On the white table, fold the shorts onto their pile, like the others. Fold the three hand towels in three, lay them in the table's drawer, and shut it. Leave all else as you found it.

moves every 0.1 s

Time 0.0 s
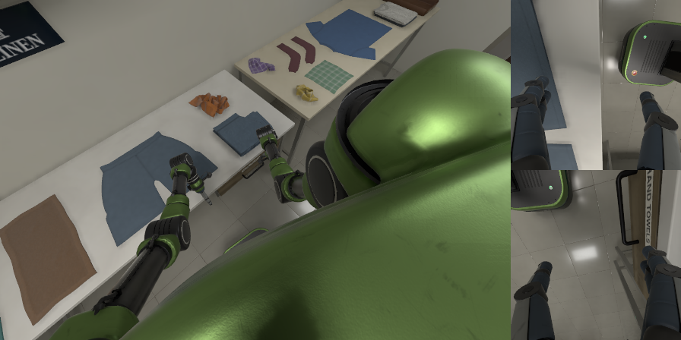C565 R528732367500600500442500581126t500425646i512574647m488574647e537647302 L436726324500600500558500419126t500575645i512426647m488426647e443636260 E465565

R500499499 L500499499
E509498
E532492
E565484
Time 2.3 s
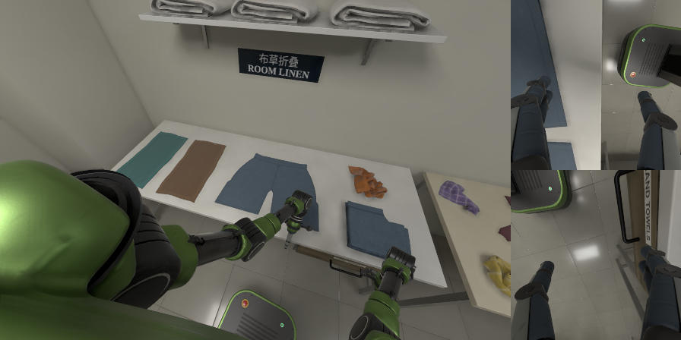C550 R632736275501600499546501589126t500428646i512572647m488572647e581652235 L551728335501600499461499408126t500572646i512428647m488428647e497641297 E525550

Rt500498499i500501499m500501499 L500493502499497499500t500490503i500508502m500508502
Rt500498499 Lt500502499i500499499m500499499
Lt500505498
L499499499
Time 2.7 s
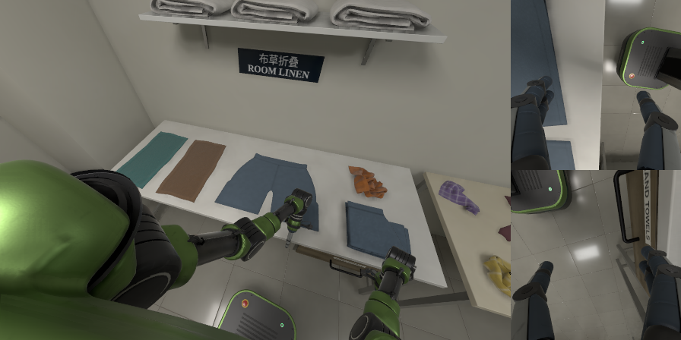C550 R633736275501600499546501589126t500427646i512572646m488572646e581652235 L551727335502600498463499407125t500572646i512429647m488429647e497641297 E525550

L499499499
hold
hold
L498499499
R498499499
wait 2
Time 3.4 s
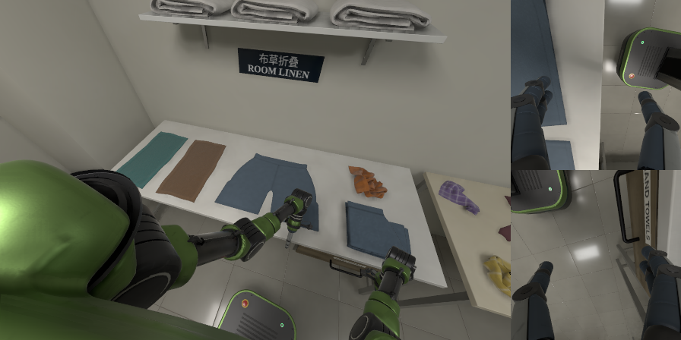C550 R632736275501600499546501589126t500427646i512572646m488572646e581652235 L551727335502600498463499407126t500573646i512428647m488428647e497641297 E525550

hold
L499499499
B500499502
B501498504
B501496508
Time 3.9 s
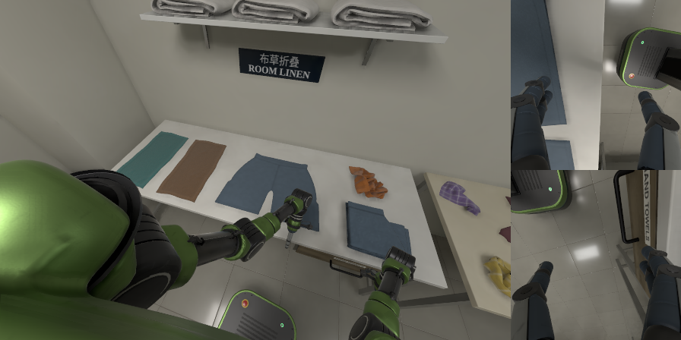C550 R632736275501600499546501589126t500427646i512572646m488572646e581652235 L551727335502600498463499407126t500573646i512428647m488428647e497641297 E525550

B502495511
B502494513
B503493515
B503492516
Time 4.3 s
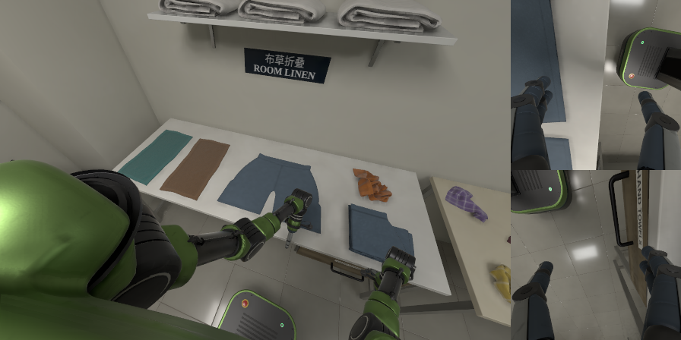C550 R632736275501600499546501589126t500427646i512572646m488572646e581652235 L551727335502600498463499407126t500573646i512428647m488428647e497641297 E525550

B503492517
B503492517
B503493516
B502493514
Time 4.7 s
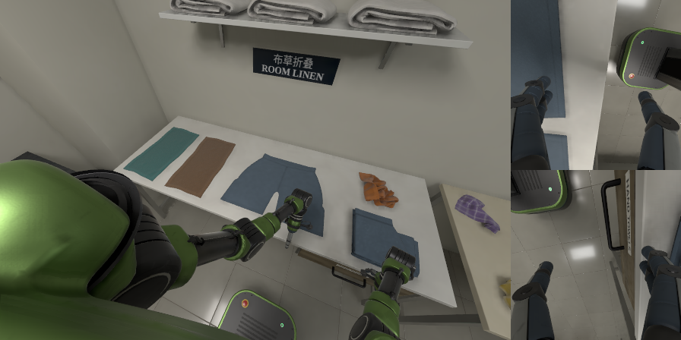C550 R632736275501600499546501589126t500427646i512572646m488572646e580652235 L551727335502600498463499407126t500573646i512428647m488428647e497641297 E525550

B502494512
B502495511
B502497508
hold
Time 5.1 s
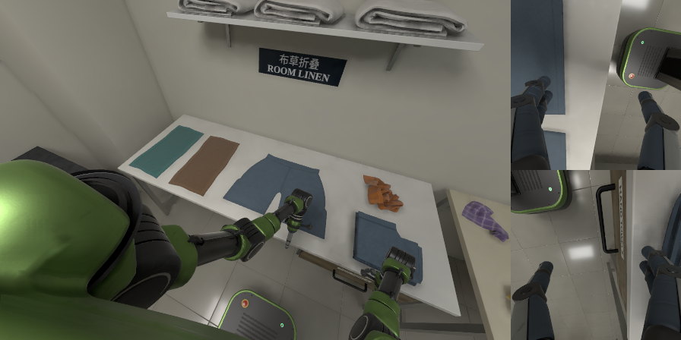C550 R632736275501600499546501589126t500427646i512572646m488572646e580652235 L550727335502600498463499407126t500573646i512428647m488428647e496642297 E525550

hold
B500500500
B500499501
B500499502
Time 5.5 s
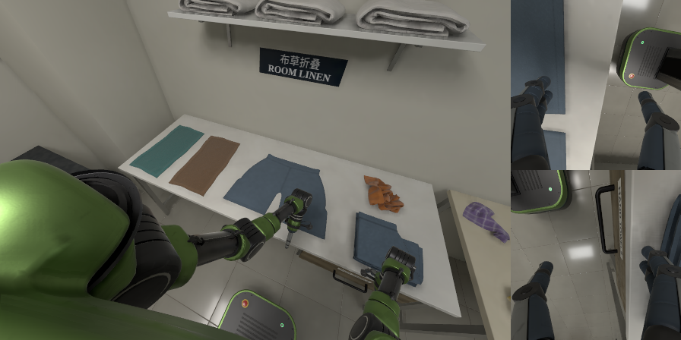C550 R632736275501600499546501589126t500427646i512572646m488572646e581652235 L551727335502600498463499407126t500573646i512428647m488428647e497642297 E525550

B500499503
B500499503
B501498504
B501498504
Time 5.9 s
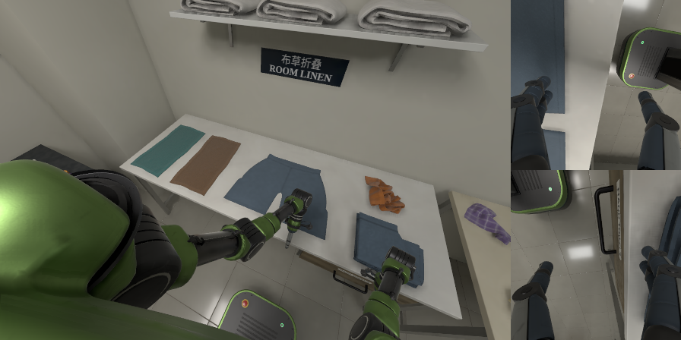C550 R632736275501600499546501589126t500427646i512572646m488572646e580652235 L551727335502600498463499407126t500573646i512428647m488428647e497641297 E525550

B501497505
B501497505
B501497506
B501498506
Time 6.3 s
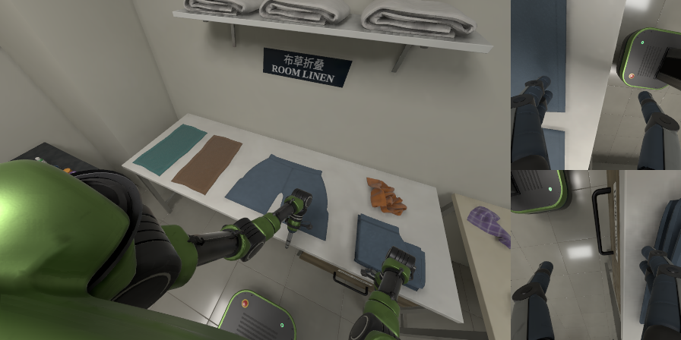C550 R632736275501600499546501589126t500427646i512572646m488572646e580652235 L551727335502600498463499407126t500573646i512428647m488428647e497641297 E525550

B501497507
B501497507
B501496508
B501496508
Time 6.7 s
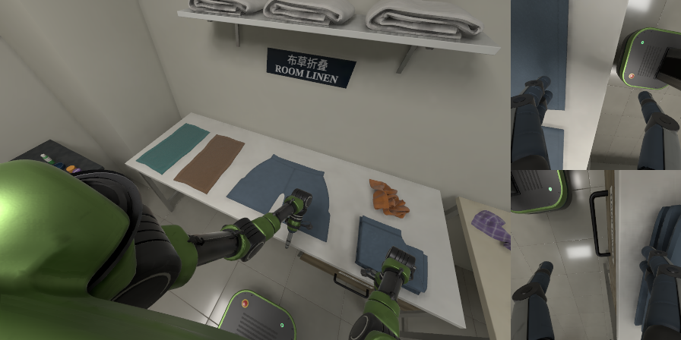C550 R632736275501600499546501589126t500427646i512572646m488572646e581652235 L551727335502600498463499407126t500573646i512428647m488428647e497641297 E525550

B502496508
B502496508
B502496509
Ri500501500m500501500 B501496510
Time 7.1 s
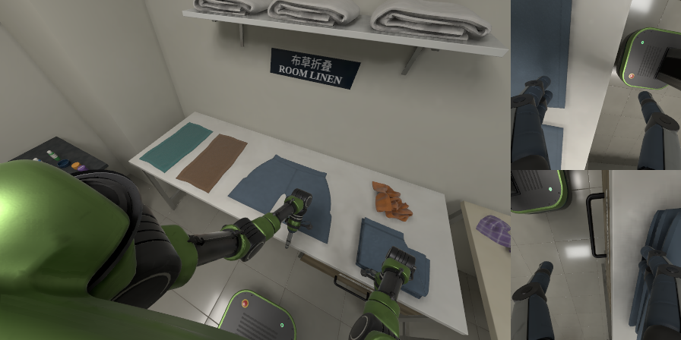C550 R632736275501600499546501589126t500427646i512571647m488571647e580652235 L551727335502600498463499407126t500573646i512428647m488428647e497641297 E525550

B501496509
B501496509
Ri500502500m500503499 B502495509
Rm500504499 B502495510
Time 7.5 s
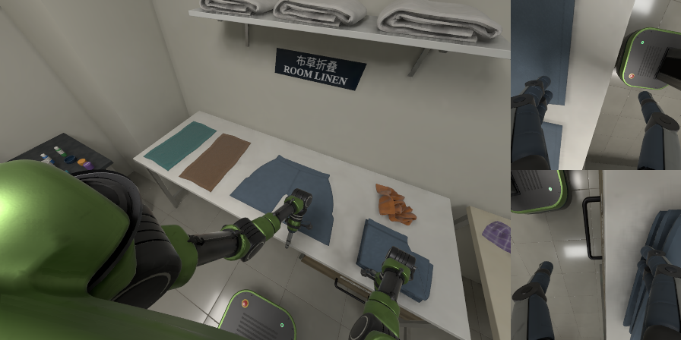C550 R632736275501600499546501589126t500427646i512572647m488570648e581652235 L551727335502600498463499407126t500573646i512428647m488428647e497641297 E525550

B502495510
Ri500501499m500505498 B502496509
Rm500505498 B502496509
Ri500499500m500506498 B501496509
